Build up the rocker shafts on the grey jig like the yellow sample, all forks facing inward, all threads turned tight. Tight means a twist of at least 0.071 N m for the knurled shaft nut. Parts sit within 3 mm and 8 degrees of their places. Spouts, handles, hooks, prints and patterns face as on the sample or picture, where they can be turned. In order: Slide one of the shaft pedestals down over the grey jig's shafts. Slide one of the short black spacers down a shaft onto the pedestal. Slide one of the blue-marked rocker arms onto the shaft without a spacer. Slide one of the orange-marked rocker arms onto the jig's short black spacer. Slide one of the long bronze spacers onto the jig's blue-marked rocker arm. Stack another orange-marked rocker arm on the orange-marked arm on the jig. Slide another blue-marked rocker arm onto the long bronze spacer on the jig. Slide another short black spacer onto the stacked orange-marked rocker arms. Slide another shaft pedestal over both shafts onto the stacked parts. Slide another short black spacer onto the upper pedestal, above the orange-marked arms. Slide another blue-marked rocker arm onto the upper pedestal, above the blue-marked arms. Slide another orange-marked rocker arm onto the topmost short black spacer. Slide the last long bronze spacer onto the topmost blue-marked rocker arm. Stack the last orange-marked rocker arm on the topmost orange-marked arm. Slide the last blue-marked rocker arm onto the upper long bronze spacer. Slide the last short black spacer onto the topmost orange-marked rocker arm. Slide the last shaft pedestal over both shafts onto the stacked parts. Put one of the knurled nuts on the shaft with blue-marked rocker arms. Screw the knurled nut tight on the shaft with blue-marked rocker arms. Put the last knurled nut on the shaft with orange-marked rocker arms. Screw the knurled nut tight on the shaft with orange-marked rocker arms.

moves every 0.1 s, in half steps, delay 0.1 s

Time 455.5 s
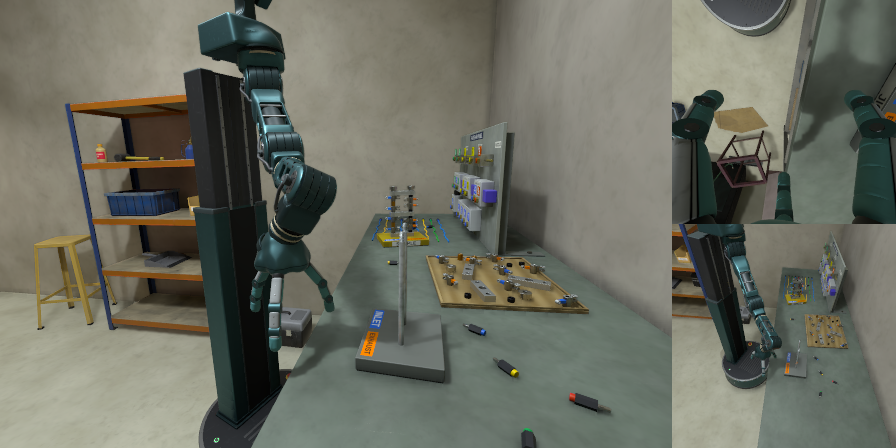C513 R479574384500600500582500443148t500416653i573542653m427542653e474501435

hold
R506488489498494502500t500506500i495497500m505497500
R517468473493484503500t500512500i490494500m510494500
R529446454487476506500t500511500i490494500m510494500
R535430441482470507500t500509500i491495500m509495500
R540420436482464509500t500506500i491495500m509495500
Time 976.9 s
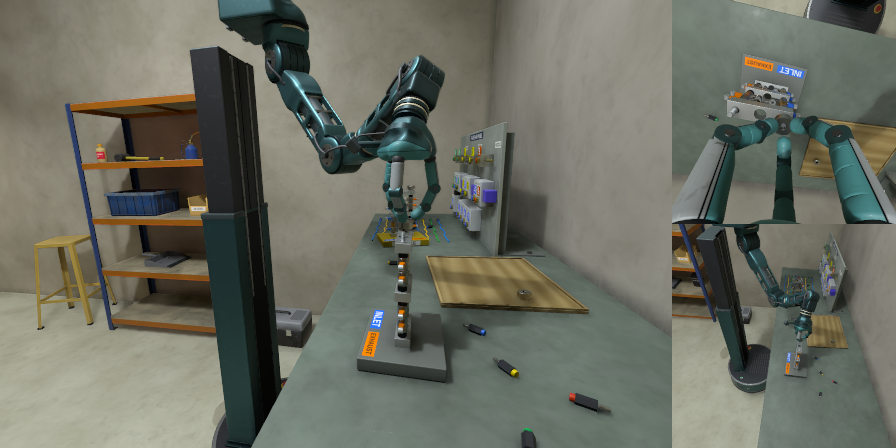C513 R534529389500600501547499588017t500483653i515509653m486508653e507503450

R498502502500390500500
R500510500498432500500
R500516498498484500500
R500512500500546500500
R500510502502594500500t500499500
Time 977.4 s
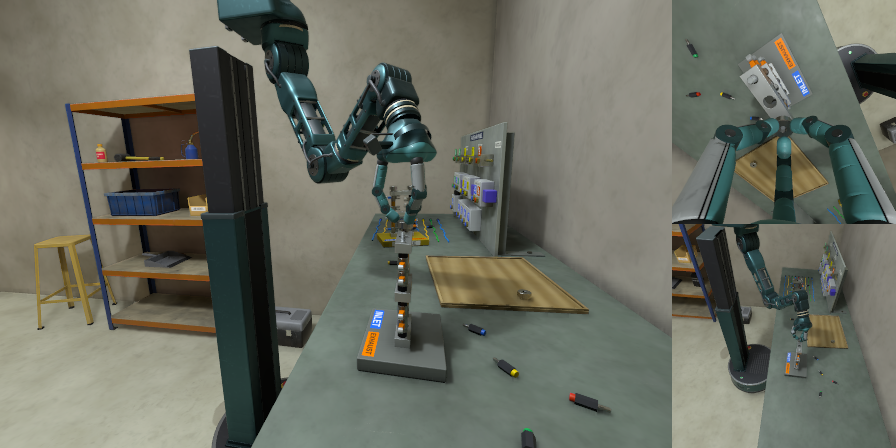C513 R534530389500600500478500597017t500484653i515509653m486508653e500508453

R502510500502616500500
R500508500502614500500
R500498500500572502500t500499500
R500492500500520502500
R500492500502458502500
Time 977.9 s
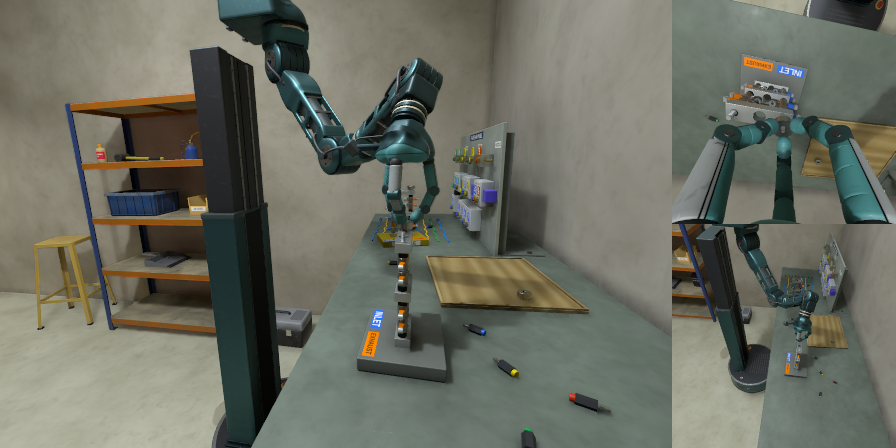C513 R534530390501600500557500582017t500484652i515509653m486508653e507503450

R498494502502408500500
R498498502500386500500
R498502500498392500500
R498510500498432500500
R500516500500482500500
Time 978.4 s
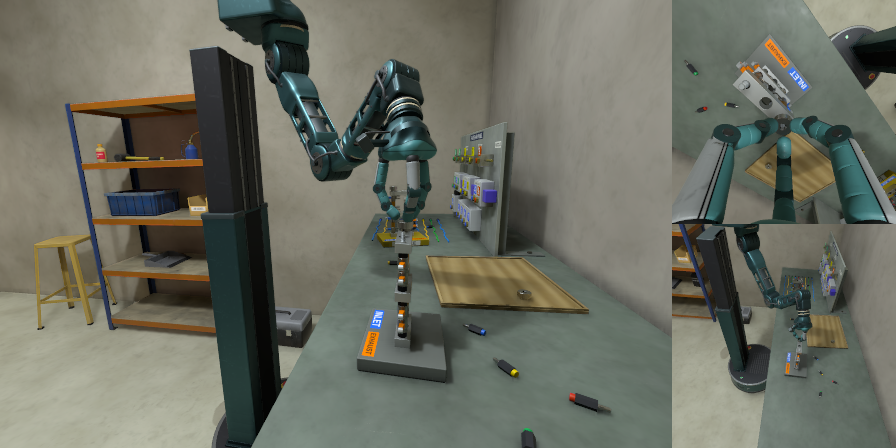C513 R534529390500600500487499599017t500483652i515509653m486508653e501508452

R502512500502544500500
R502508500502594500500
R502508500500618500500
R500506500500614502500t500501501
R500498500500572502500
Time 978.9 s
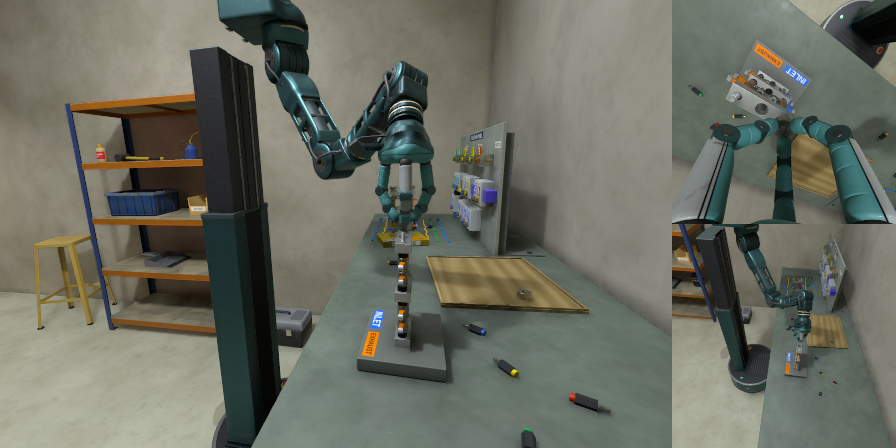C513 R534530390501600500532499595017t500483652i515509653m486508652e505505452

R500492500500520502500
R500492500502458500500
R500494502502408500500
R498498502500386500500
R498502500498390500500
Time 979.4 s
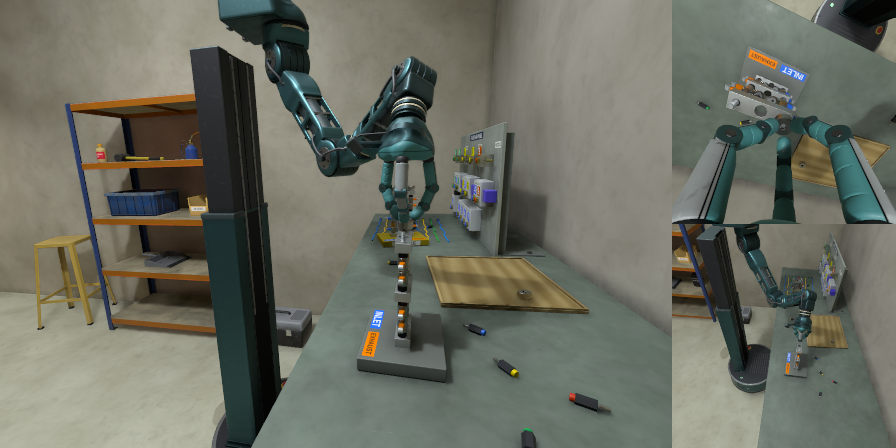C513 R534529390500600501528499596017t500484653i515509653m486508653e505505451

R498510498498432500500
R500516498500484500500
R500512500500546500500
R500510502502594500500t500499500
R502510502502616500500t500498500
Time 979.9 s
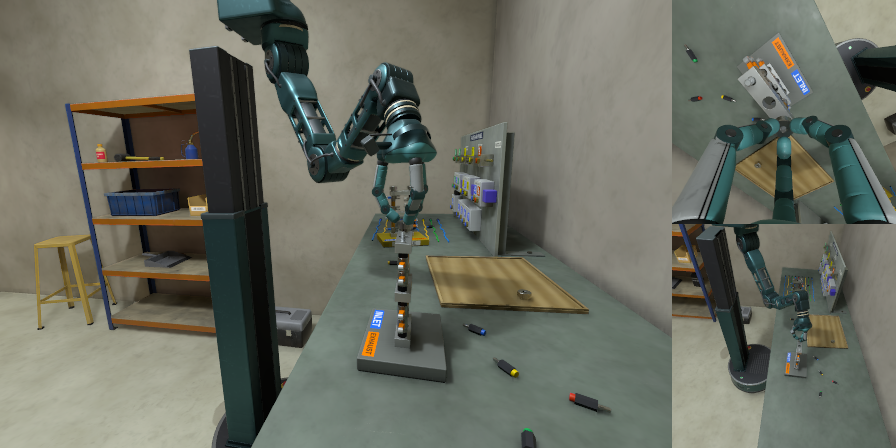C513 R534530389500600500490500599016t500485653i515509653m485508653e501508453

R502508500502614502500
R500500500500574502500t500499500
R498492500500520502500
R498492500502458502500
R500494500502410500500
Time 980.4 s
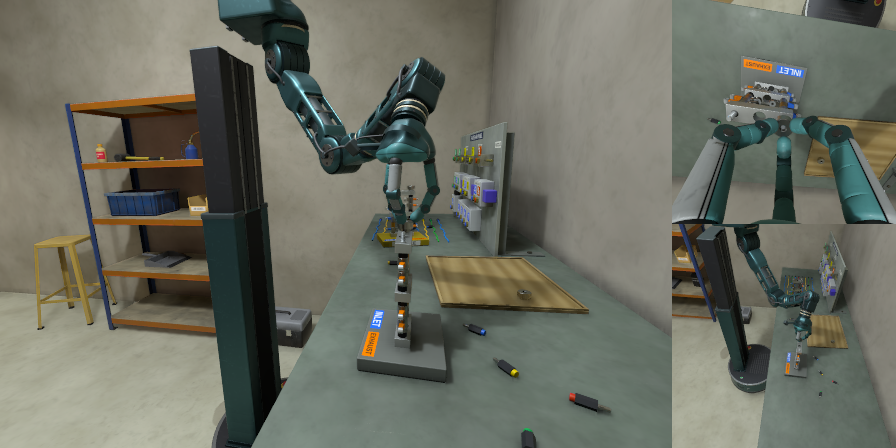C513 R534530389501600500557500582017t500483652i515509653m486508653e508503450

R498498502500386500500
R498502502498390500500
R500510500498432500500
R500516500500484500500
R500512500500546500500
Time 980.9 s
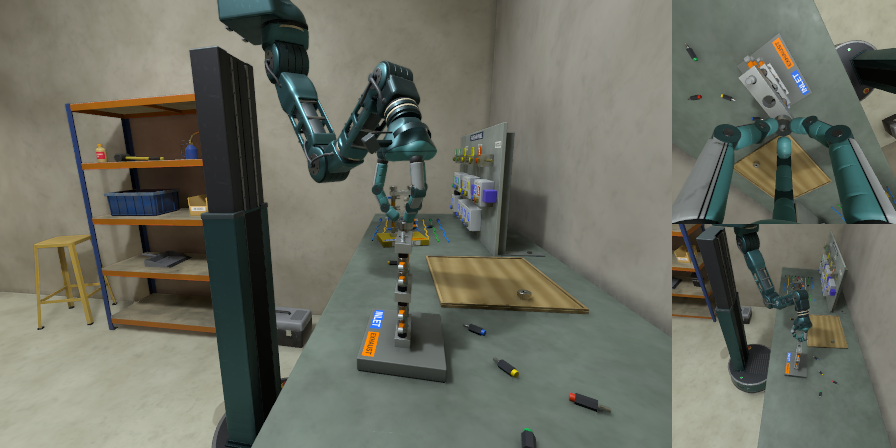C513 R534530390500600500477500597017t500483652i515509653m486508653e500508453

R500508500502594500500
R500508500502616500500
R500506500500612500500i499500500
R500498500500572502500t500500501
R500490500500520502500
